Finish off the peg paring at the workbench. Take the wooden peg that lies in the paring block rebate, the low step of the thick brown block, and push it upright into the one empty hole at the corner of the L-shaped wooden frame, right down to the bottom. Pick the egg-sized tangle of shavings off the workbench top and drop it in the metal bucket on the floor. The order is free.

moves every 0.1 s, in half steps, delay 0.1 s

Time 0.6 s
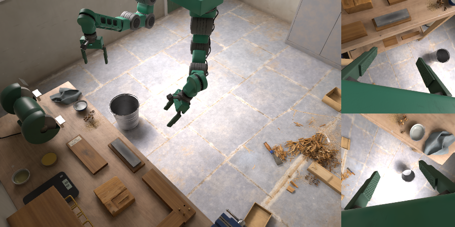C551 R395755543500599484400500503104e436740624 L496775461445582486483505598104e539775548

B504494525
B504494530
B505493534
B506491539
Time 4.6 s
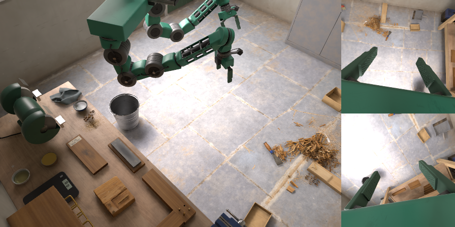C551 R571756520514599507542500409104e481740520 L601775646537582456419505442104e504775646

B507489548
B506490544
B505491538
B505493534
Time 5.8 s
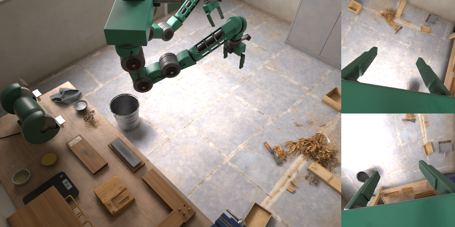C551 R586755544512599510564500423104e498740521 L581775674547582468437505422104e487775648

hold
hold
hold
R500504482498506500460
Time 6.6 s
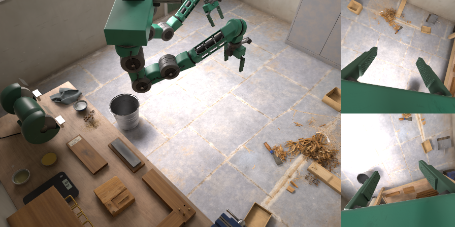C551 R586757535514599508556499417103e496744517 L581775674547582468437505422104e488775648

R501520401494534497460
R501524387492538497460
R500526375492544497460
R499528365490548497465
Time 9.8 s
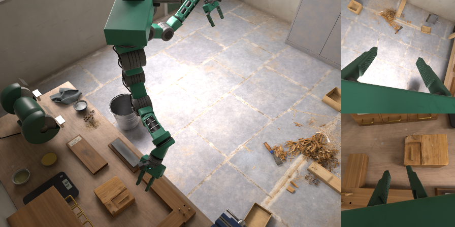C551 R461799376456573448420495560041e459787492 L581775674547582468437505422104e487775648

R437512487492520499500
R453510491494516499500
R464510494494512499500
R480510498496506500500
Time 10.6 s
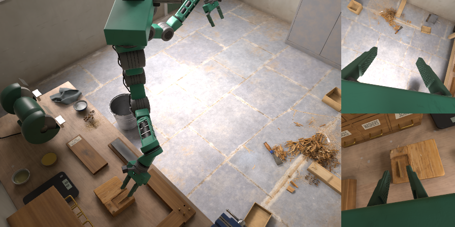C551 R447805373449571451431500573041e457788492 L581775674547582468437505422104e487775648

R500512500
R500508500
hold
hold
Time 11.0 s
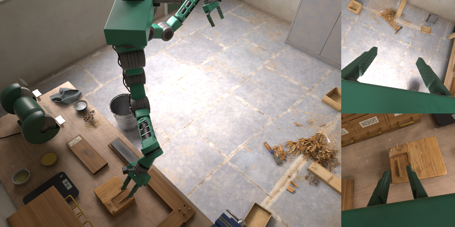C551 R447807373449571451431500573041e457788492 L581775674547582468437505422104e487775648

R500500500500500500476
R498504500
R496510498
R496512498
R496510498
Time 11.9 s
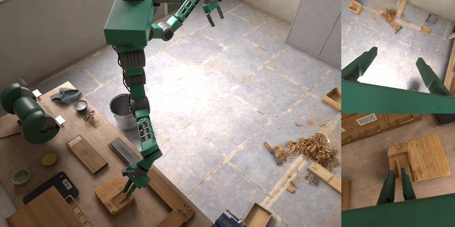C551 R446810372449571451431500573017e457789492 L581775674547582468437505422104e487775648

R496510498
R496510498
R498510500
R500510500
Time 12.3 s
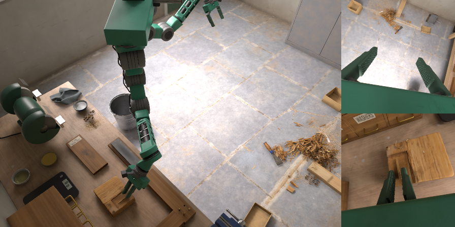C551 R445812372449571451431500573017e457789492 L581775674547582468437505422104e487775648

R500508500
R500506500
R500504500
R500506500
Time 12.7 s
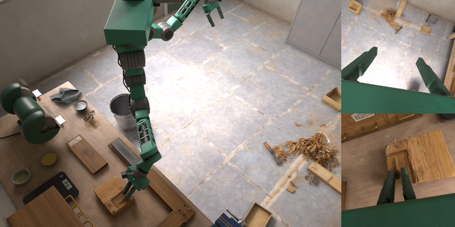C551 R445814372449571451431500573017e457790493 L581775674547582468437505422104e487775648

R500506500
R500506500
R500508500
R500500500
hold
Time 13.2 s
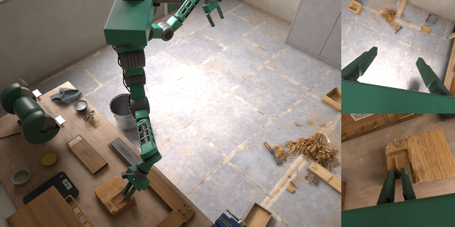C551 R445815372449571452431500573017e457790493 L581775674547582468437505422104e487775648

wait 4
R500502500500500500491
R498502498
hold
hold
hold
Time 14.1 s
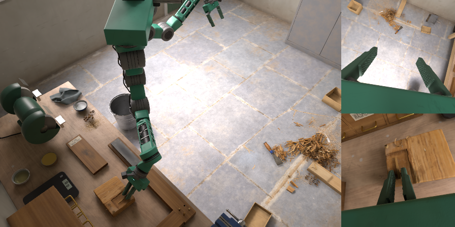C551 R445815372449571452431500573015e457790493 L581775674547582468437505422104e487775648

hold
hold
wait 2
R500488500
R500476500498502498500
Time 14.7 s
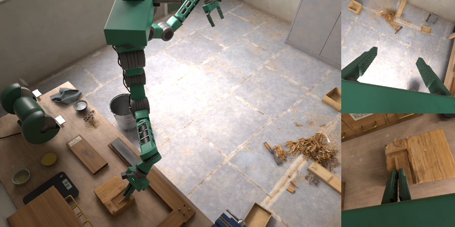C551 R445814372449571452431500573006e457790493 L581775674547582468437505422104e487775648

R505472494493510491500
R509476489486520482500
R514484483479530475500
R518490480473538469500
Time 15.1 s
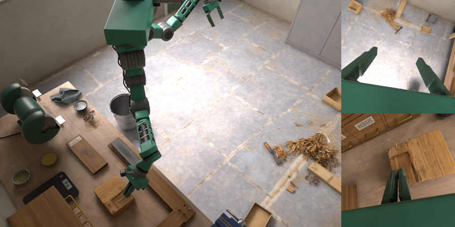C551 R446809370450572451439511579006e457789491 L581775674547582468437505422104e487775648

R521492476468546462500
R523488470463550456500
R528488467459556451500
R534486468460562447500
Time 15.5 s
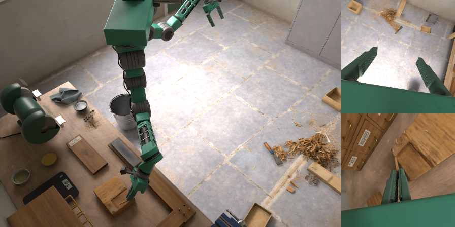C551 R451807364455574449484549586006e459788484 L581775674547582468437505422104e487775648

R549486471462562441500
R567484475465562438500
R590484484473556435500
R608482492483550432500
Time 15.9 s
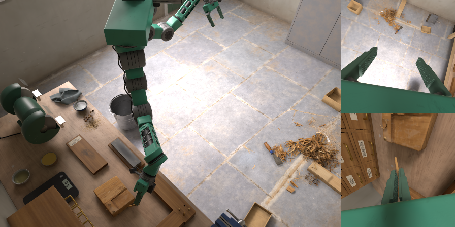C551 R465804359466579449544562566006e462785477 L581775674547582468437505422104e487775648

R619480499491540435500
R620482505498530441500
R616486511502522448500
R606484510503518452500
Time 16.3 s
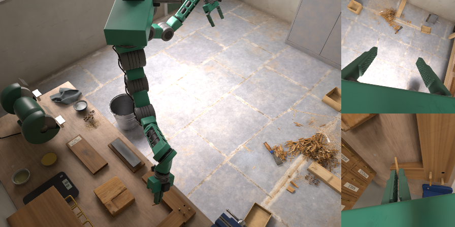C551 R490800359490587452580536548006e467782472 L581775674547582468437505422104e487775648

R594486508503514458500
R582486507502512464500
R570488506502510468500
R558490504501510474500
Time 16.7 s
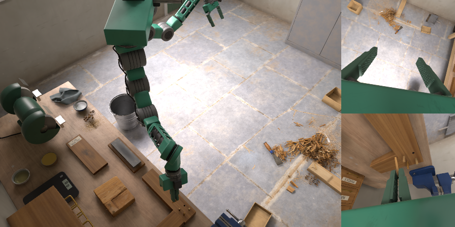C551 R506798361507588453590514541006e469781470 L581775674547582468437505422104e487775648

R542496503500508480500
R532500504500504486500
R520506502499502490500
R510510501
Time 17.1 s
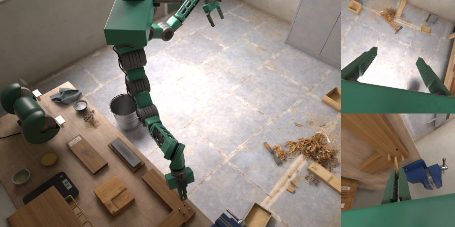C551 R515797361517586453593501536006e470782471 L581775674547582468437505422104e487775648

R504512500500500498500
R502512500
R500514498
R500516500
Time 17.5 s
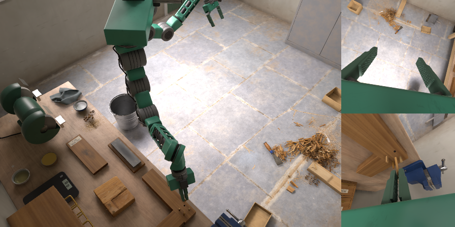C551 R516800361518586453593500536006e470782471 L581775674547582468437505422104e487775648

R500516500
R500512500
R500506500
hold
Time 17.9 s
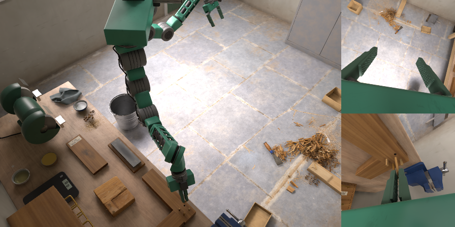C551 R516802361518586453593500536006e470783472 L581775674547582468437505422104e487775648

hold
R500500500
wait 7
R500502500
R500506500
R500510500
R500510500
R500508500
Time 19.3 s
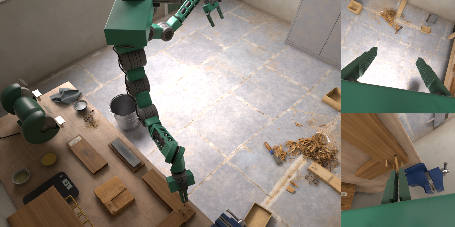C551 R516803361518586453593500536006e469783472 L581775674547582468437505422104e487775648

R500508500
R500508500
R500508500
R500506500
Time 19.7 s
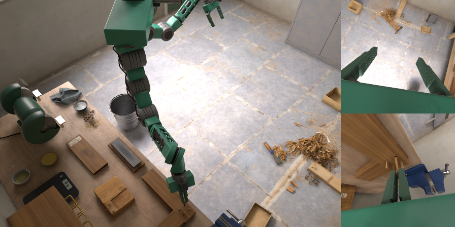C551 R516805361518586453593500536006e469784473 L581775674547582468437505422104e487775648

R500504498
hold
R500502496
hold
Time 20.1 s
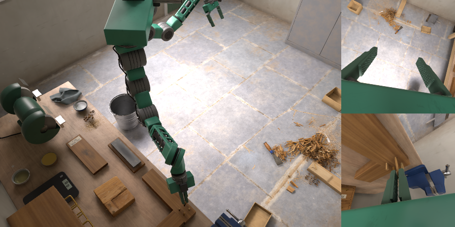C551 R516806361518586453593500536006e469784473 L581775674547582468437505422104e487775648

R500504496
hold
R502502498
hold
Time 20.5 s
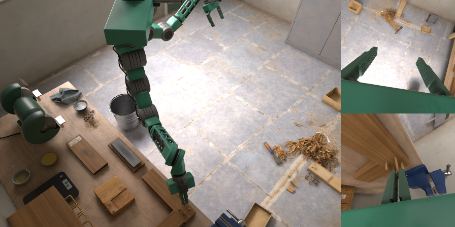C551 R516807360518586453593500536006e469784472 L581775674547582468437505422104e487775648

R502502500498500498500
R500502500496500498500
R498502502494500497500
R498500504492500497500
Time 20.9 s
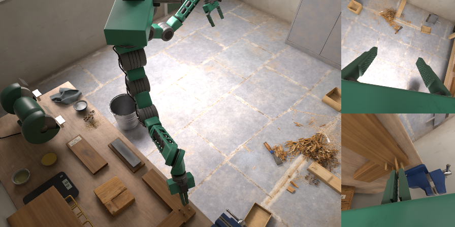C551 R516807360519585451593500536006e469785474 L581775674547582468437505422104e487775648

R500500504490500497500
R500500504490500497500
R500500504489500495500
R498502502489500495500
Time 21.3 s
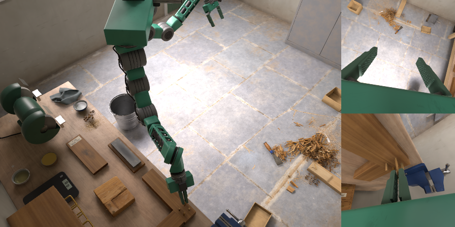C551 R516807361521581445593500536006e467788478 L581775674547582468437505422104e487775648

R498502504489500495500
R500502504489500495500
R500502502488500497500
R500504502491500495500
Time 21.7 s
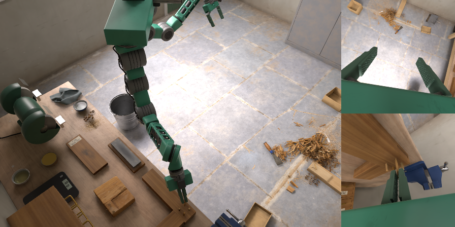C551 R516807362524575439593500536006e465790483 L581775674547582468437505422104e487775648

R498504502493500493500
R498506502494500495500
R500506500498500502500
R502506500
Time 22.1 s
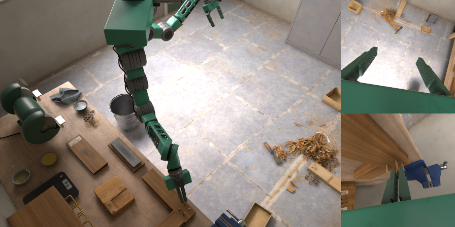C551 R515808362526572435593499536006e463792486 L581775674547582468437505422104e487775648

R502504500498500504500
R500508502496500502500
R498510502496500498500
R498510500
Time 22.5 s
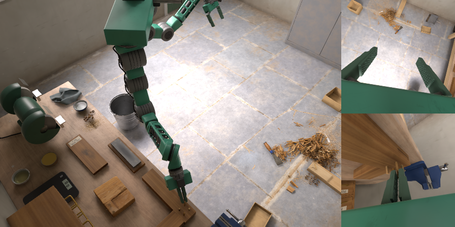C551 R516810362525571434593501536006e463792487 L581775674547582468437505422104e487775648

R500508498502500498500
R500510498
R500510498
R500512500
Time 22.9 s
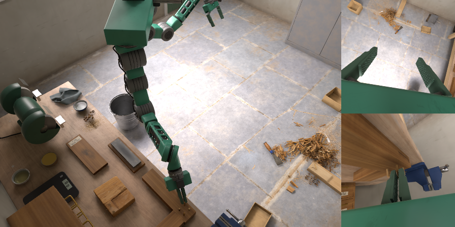C551 R515812362526571435593500536006e463793487 L581775674547582468437505422104e487775648

R500512502
R500508500
R500506500
hold
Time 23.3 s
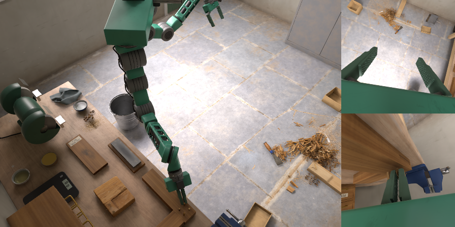C551 R515814362526571434593500536006e463793488 L581775674547582468437505422104e487775648

hold
R500502500500500502509
hold
hold
hold
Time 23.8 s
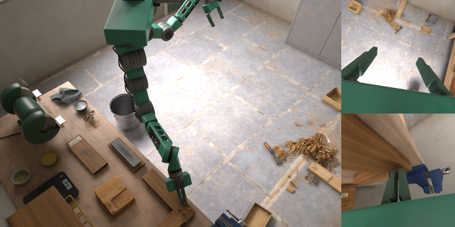C551 R515814362525571434593500536008e463793488 L581775674547582468437505422104e487775648

R500498500
hold
R500492502
R500478504502500500500
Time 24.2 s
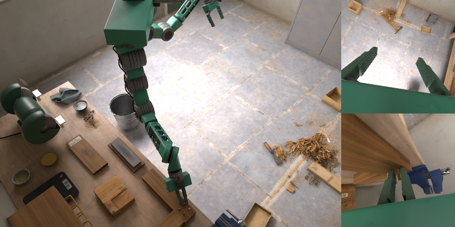C551 R515814362525571434593500536015e463793488 L581775674547582468437505422104e487775648

R500470502506500503500
R498478500515500506500
R500490500527500509485
R500496500533502514500
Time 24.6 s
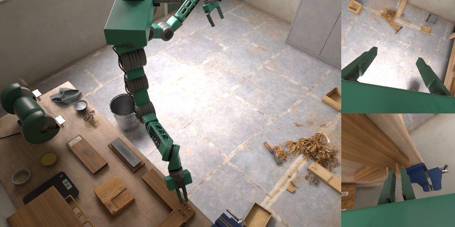C551 R515809363522579443593500536015e465790482 L581775674547582468437505422104e487775648

R500496498535500514500
R500498500537500514500
R498496502537500514500
R500496502537500514500
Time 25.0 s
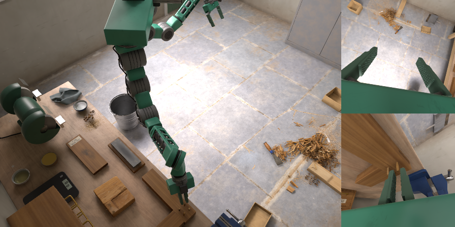C551 R515809363514592464593500536006e471780468 L581775674547582468437505422104e487775648

R500496502533500514500
R500496502527500511500
R500500502521500508500
R500504502513500506500
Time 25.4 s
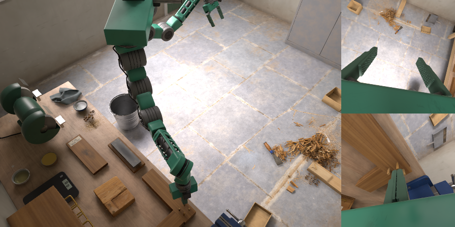C551 R515808363507598482593500536000e475772459 L581775674547582468437505422104e487775648

R500510502508500503500
R500514502
R500514500
hold
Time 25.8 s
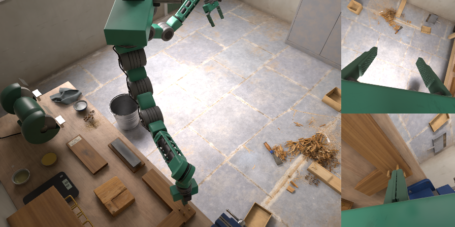C551 R515810363505599487593500536000e476769456 L581775674547582468437505422104e487775648

hold
R500500500
hold
R500504500
R500508500
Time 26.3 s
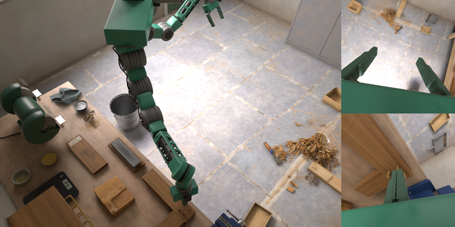C551 R515811363505599487593500536000e476769456 L581775674547582468437505422104e487775648

R500512500
R500514500
R498520502
R498526502
R498532502
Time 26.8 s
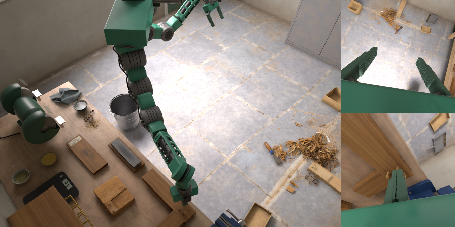C551 R515812363505599487593500536000e476769457 L581775674547582468437505422104e487775648

R497538506502500502500
R497544508
R497548510
R495552511504500502500
R494554513
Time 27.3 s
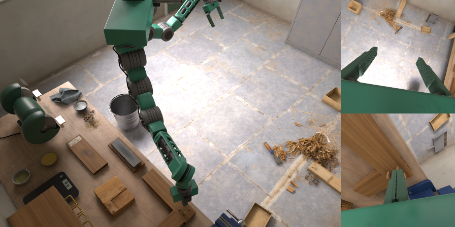C551 R515812363505599486593500536000e476770457 L581775673547582468437505422104e487775648

R494556515
R492556517
R492558519506500503500
hold
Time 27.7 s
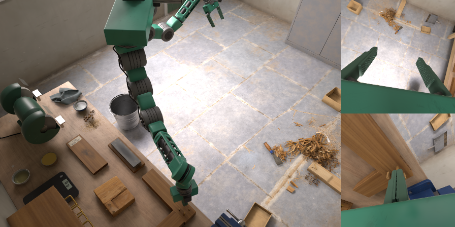C551 R515812363505599486593501536000e476770457 L581775673547582467437505422104e487775648

R492560521
R492562521
hold
R491564523508500503500
